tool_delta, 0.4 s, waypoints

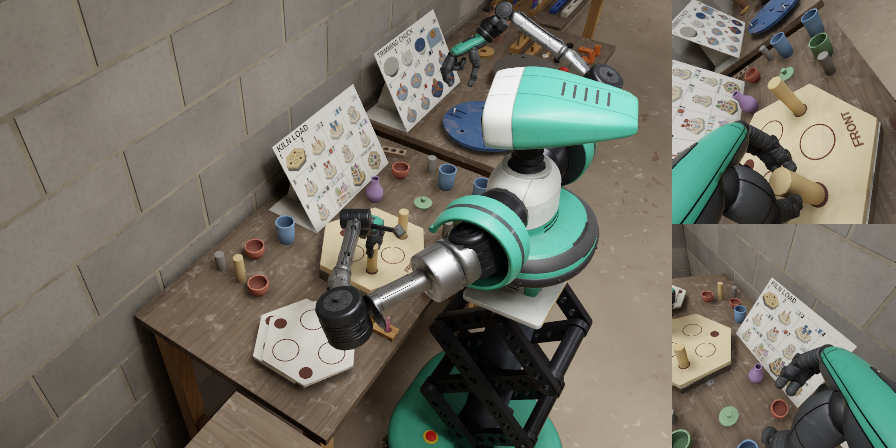R 350 932 1588, -3 94 -34, -100 0 8, 42, tips 15 18 124, 24 75 125, 6 75 126, -10 41 66, -22 39 59. L 87 1181 1159, 0 100 0, -34 0 -94, 21, tips 15 -27 124, 24 -63 125, 7 -63 125, -11 -42 56, -22 -42 51. Base. Camera 1322, -1 68 73, 100 1 0

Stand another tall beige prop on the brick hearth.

R500500500500500500501t500500500m500500500r500500500l500500499 L500500505500500500485t501493499i499504499m500504499r500500500l501501501 B500500500
